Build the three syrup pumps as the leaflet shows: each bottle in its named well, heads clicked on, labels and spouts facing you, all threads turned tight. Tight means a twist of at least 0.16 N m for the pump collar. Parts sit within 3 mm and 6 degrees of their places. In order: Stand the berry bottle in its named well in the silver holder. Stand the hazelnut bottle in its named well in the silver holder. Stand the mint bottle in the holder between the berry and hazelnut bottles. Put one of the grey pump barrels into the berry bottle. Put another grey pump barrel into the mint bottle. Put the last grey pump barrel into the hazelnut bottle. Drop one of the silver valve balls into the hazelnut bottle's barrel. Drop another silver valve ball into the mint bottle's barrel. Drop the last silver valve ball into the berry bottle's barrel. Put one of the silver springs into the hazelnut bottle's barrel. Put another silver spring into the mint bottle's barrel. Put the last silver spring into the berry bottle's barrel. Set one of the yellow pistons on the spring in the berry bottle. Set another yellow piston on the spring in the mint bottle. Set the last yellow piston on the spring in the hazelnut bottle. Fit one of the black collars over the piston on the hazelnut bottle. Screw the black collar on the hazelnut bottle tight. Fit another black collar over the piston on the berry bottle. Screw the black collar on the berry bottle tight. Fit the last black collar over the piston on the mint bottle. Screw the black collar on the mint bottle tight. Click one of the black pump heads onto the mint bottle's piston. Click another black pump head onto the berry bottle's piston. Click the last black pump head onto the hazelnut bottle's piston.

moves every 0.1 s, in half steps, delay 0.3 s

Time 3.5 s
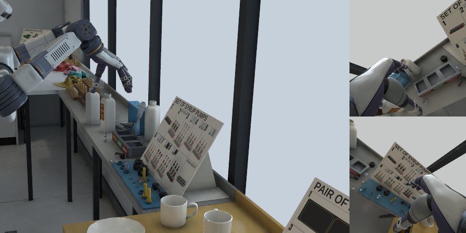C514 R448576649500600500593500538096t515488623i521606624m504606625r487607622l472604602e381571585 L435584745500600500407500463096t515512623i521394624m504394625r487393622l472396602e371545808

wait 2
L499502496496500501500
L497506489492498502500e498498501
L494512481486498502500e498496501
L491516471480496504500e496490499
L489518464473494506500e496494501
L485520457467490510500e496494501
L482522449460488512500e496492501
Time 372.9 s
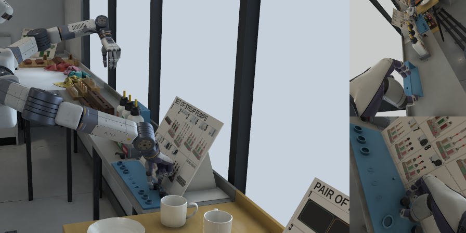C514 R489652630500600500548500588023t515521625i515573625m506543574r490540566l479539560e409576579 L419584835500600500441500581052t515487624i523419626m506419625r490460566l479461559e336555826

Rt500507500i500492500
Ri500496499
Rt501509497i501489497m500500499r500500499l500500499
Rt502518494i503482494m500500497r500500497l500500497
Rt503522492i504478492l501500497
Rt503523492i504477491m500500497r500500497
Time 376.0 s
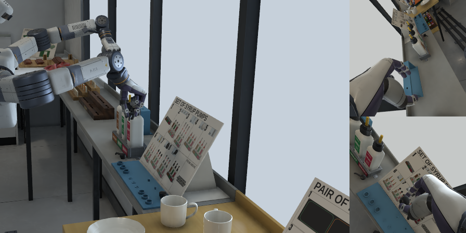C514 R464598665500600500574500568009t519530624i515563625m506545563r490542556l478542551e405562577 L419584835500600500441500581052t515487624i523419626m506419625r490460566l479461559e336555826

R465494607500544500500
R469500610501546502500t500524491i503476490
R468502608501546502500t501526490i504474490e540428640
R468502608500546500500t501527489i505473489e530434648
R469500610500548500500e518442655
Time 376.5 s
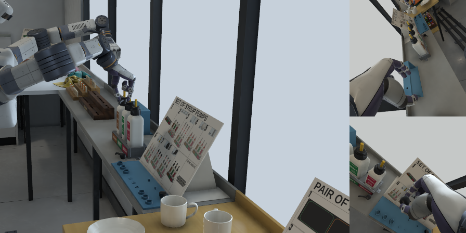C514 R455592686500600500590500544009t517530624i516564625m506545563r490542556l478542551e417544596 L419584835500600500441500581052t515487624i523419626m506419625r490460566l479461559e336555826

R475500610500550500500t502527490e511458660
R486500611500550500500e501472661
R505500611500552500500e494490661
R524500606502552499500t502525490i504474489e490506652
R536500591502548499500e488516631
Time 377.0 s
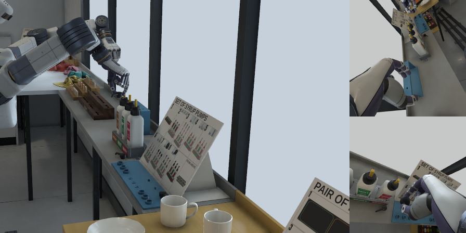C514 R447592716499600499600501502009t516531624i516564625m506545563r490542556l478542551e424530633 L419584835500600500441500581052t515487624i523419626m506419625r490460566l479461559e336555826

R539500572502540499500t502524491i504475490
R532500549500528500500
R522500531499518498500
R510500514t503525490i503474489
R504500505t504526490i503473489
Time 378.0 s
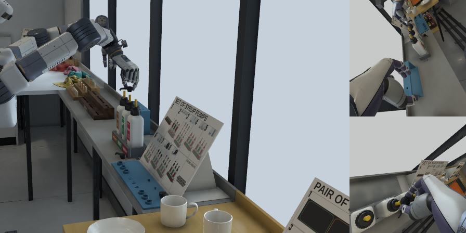C514 R454592744500600500589500454009t515531624i515564625m506545563r490542556l478542551e420533674 L419584835500600500441500581052t515487624i523419626m506419625r490460566l479461559e336554826

R503522497
R502520499t505527489i499472487
R500518500t507530487i498468484
R498516501t509531486i500466483
Rt510531487i504468485
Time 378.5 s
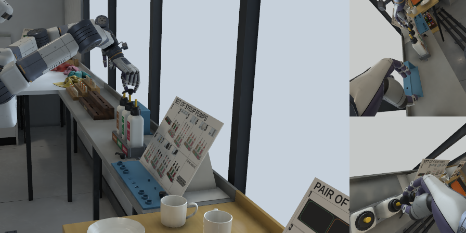C514 R455595743500600500589500454008t513532624i523563626m506545563r490542556l478542551e421534673 L419584835500600500441500581052t515487624i523419626m506419625r490460566l479461559e336554826

R500514500t509529487i504470486
Rt507528488i505471487
Rt503527489i505473489
Rt501526490i505474489
Rt500525491i505474490
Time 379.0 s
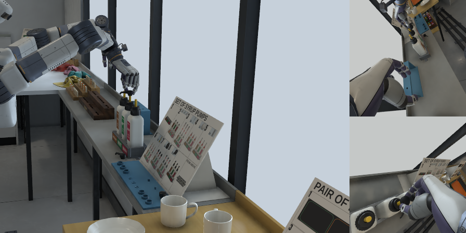C514 R455597744500600501589500454009t519531624i515564625m506545563r490542556l478542551e422535673 L418584835500600500441500581052t515487624i523419626m506419625r490460566l479461559e336554826

R500510500i505475490
R500516500t499525491
R500522500i502475490
R501526502t505531487i496468485r500501500
R501526502t511536483i498463480
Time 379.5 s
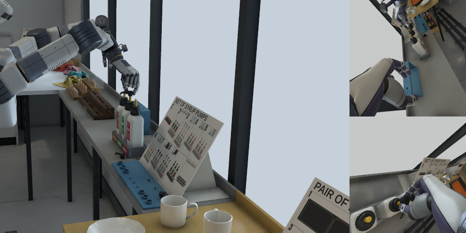C514 R455597744501600501589500454009t519530624i518564625m506545563r490542556l478542551e422535674 L418584835500600500441500581052t515487624i523419626m506419625r490460566l479461559e336554826

Rt514535483i504464481
R500514500t514533485i505466483
R500508500t513531486i504469485
R502504499t510529488i505471488
R502498501t505527489i505473489
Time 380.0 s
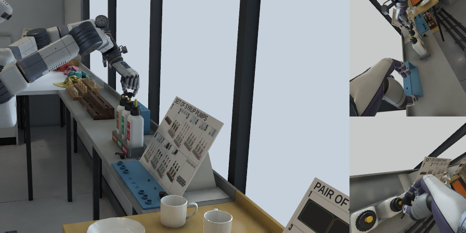C514 R455599744501600501589500454008t511532623i516564625m506545563r490543556l478542551e422536674 L418584835500600500441500581052t515487624i523419626m506419625r490460566l479461559e336554826

R502496501t501526490i505474490
Rt499525491i504475490
Rt499524491
Rt498523492i504476491
Ri504477491
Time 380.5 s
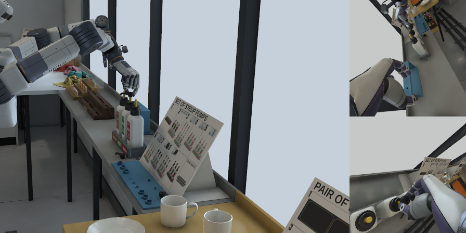C514 R455598744500600500589500454009t521531624i515564625m506545563r490543556l478542551e422536674 L419584835500600500441500581052t515487624i523419626m506419625r490460566l479461559e336555826

Rt499523492
hold
hold
Rt500516495i503484495
Rt500504499i501496499
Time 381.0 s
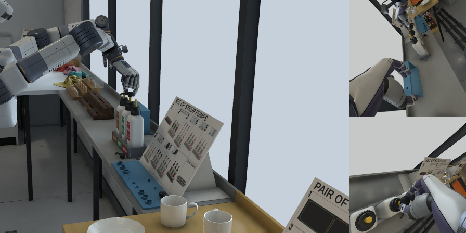C514 R455598744500600500589500454009t518530624i515564625m506545563r490543556l478542551e422536674 L419584835500600500441500581052t515487624i523419626m506419625r490460566l479461559e336554826

Rt500499500i500502500
Rt500497500i499503500
Rt500493500i500506500m500500501r500499501l500500501
Rt498490500i500509500m500498504r500498503l500499504
Rt498493500i500506500m500497506r500499503l501497504
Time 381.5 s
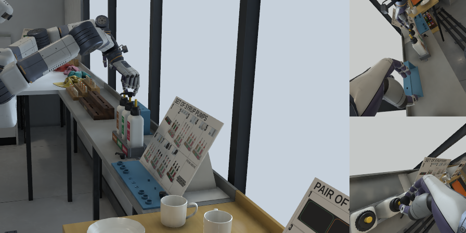C514 R455598744500600500589500454012t518529624i515566626m506545563r490543556l478542551e422536674 L419584835500600500441500581052t515487624i523419626m506419625r490460566l479461559e336554826

Rt498497500i500502500m500498508r500499506l500499504
Rm500500506r500499505l500500502
Rm500501504r500500504l500500502
Rr500500502
Rm500501502r500500502l500500502
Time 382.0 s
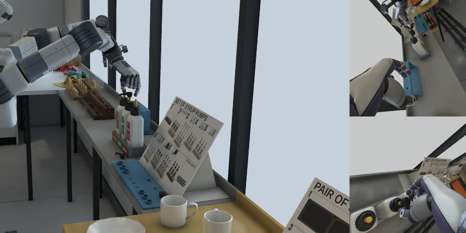C514 R455598744500600500589500454024t516520624i515574626m506542571r490541562l478540555e422536674 L419584835500600500441500581052t515487624i523419626m506419625r490460566l479461559e336554826

hold
Rm500500501l501500502
Rr500499501
hold
hold
R499488498e494490500
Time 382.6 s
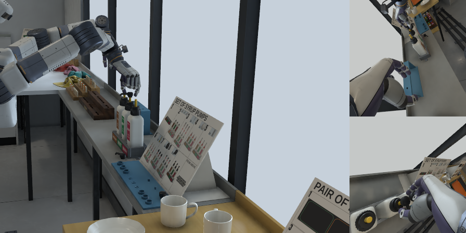C514 R455598744500600500589500454024t516520624i515574626m506544574r490541565l478540558e422536674 L419584835500600500441500581052t515487624i523419626m506419625r490460566l479461559e336554826

R499472496t499501500i500499500e490482495
R506466473500492500500e498476467
R517476440500484500500e513480427
R531488409500476500500e523482391
R535498393501472502500e522490372
R535500389501468502500e516496366
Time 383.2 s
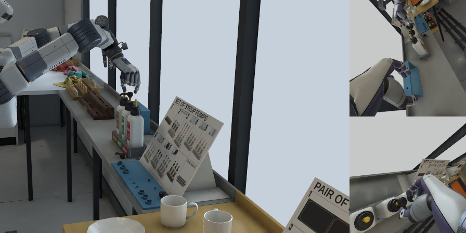C514 R455594742500600500589500455023t515520624i515573626m506543574r490540566l479540559e421533672 L419584835500600500441500581052t515487624i523419626m506419625r490460566l479461559e336555826

R533500390500468500500
R534498391500468500500
R533500390500468500500
R535500389500466500500e485528367
R535500389500464500500e475534370
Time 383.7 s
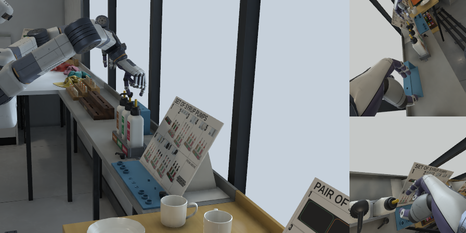C514 R463592718500600501597500477023t515521624i515573626m506543574r490540566l479540559e426531641 L419584835500600500441500581052t515487624i523419626m506419625r490460566l479461559e336555826

R533500390500464500500e469542376
R533500390500464500500e464552381
R533500390499464498500e459556391
R534500391499464498500e456558403
R535500389500462500500e455558413
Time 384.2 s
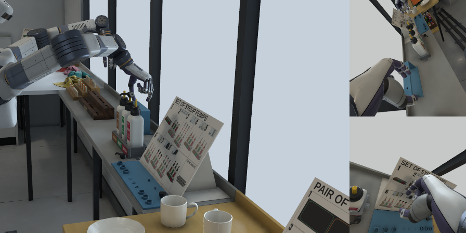C514 R471592690499600501600500507023t515521624i515573626m506543574r490540566l479540559e422539608 L419584835500600500441500581052t515487624i523419626m506419625r490460566l479461559e336555826

R535500389500464500500
R534508391500464500500
R534520391498464499500
R534536398498466499500
R530552405500470500500
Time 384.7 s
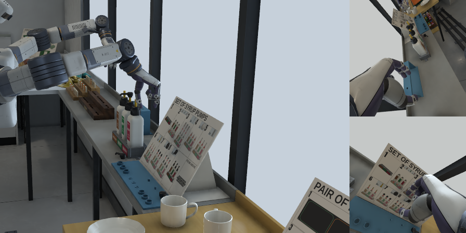C514 R480592663500600501593500537023t515521624i515573626m506543574r490540566l479540559e411553585 L419584835500600500441500581052t515487624i523419626m506419625r490460566l479461559e336554826

R527570417500474500500
R523582424500478500500
R521590431500482500500
R521592433500482500500
R522594435499482498500
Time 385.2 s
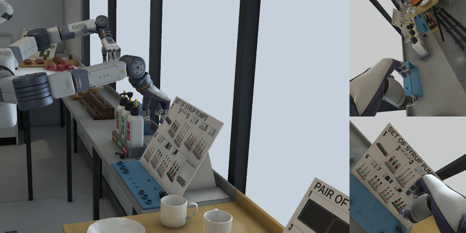C514 R488602639500600501580500561023t515521624i515573626m506543574r490540566l479540559e404565575 L419584835500600500441500581052t515487624i523419626m506419625r490460566l479461559e336554826

R520592435499482498500e505512503
R519588438499484498500e512508507
R519578444499484498500
R514562456498488501500
R510542470500492500500
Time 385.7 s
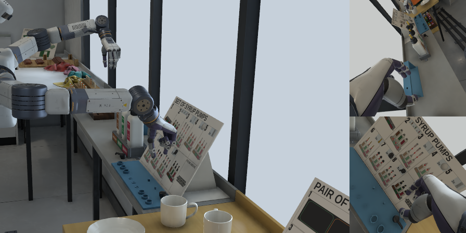C514 R493625622500600501569500572023t515521624i515573626m506543574r490540566l479540559e402571574 L419584835500600500441500581052t515487624i523419626m506419625r490460566l479461559e336554826

R506522486500496500500
hold
R500500500
hold
hold
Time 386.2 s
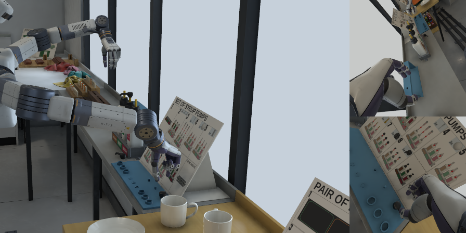C514 R496639612500600501562500578023t515521624i515573626m506543574r490540566l479540559e406573576 L419584835500600500441500581052t515487624i523419626m506419625r490460566l479461559e336554826

R500510500500504500500
R502524499499508498500
R501538498499510498500
R501546498500510500500
R501548498500508500500
R500544500
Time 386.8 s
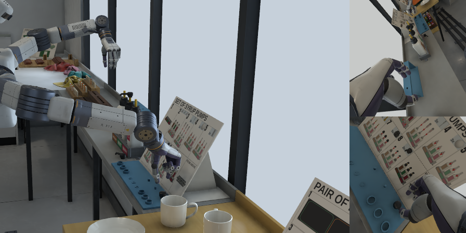C514 R496641612500600500564500577023t515521624i515573626m506543574r490540566l479540559e406573576 L419584835500600500441500581052t515487624i523419626m506419625r490460566l479461559e336554826

R500534500
R500522500
R500512500
hold
hold
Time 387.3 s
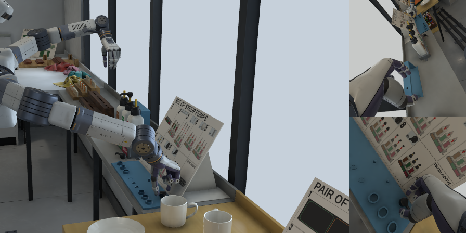C514 R496650612500600500568500573023t515521624i515573626m506543574r490540566l479540559e407576577 L419584835500600500441500581052t515487624i523419626m506419625r490460566l479461559e336554826

hold
Rt500506500i500494500
Rt500512500i500488500
Rt500504499i500495499
Rt501517496i502483495m500500498r500501498l500500499
Rt503530488i505470487m500500497r500500497l500500497
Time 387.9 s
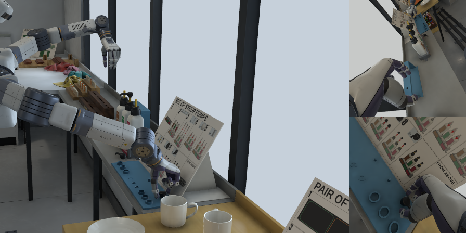C514 R496653612500600500568500573021t515522624i515572626m506543574r490540566l479540559e407576577 L419584835500600500441500581052t515487624i523419626m506419625r490460566l479461559e336554826

Rt505540481i507463481m500500497r500500497
Rm500500497r500500497l501500498
Rm500500497r500500497l501501498
Rt507535484i505466483m500500497r500500497l501501498
Rt507527489i504473488m500500497r500500497l500500498
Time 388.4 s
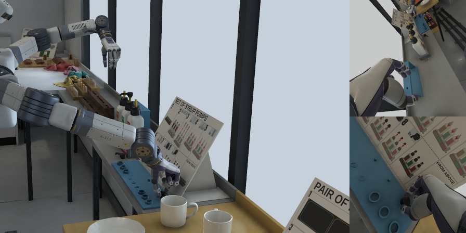C514 R496653612500600500568500574008t514530624i517563625m506544572r490540563l479540557e407576577 L419584835500600500441500581052t515487624i523419626m506419625r490460566l479461559e336554826

Rt506519493i502481493m500500497r500500497l500500498
Rt504514496i501486496m500500497l500500498
R500490500t503514496i502487496m500500497r500501497l500501498
R500476500t501514496m500500497
R497458511500506500500m500501498r499501499l500501499
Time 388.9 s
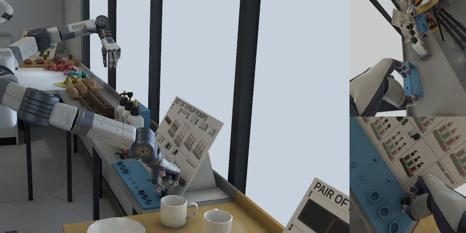C514 R496653612500600500568500573008t514530624i516563625m506544567r491540560l479540554e407576577 L419584835500600500441500581052t515487624i523419626m506419625r490460566l479461559e336554826

R490448530500512500500t501516495i503485495r499502499
R484444557500522500500t501518495i503483495
R476448578500530500500t502521493i503480493
R472450594500534500500t502525491i503476490
R469452599500538500500t503528489i505472488
